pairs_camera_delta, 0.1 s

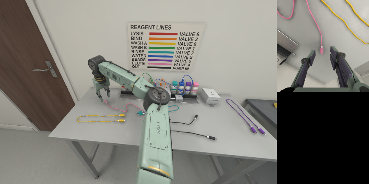R -233 29 709, -7 73 68, -79 37 -49, 45. Base. Head 6 36. Camera 1364, 0 -81 -58

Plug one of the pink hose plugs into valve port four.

position x=-2 y=+1 z=+13 rotation rx=-0.5 ry=+1.9 rz=+2.6 | base forward=+0 left=+0 turn_left=+0.0 | head pan=+0.0 tilt=+0.1
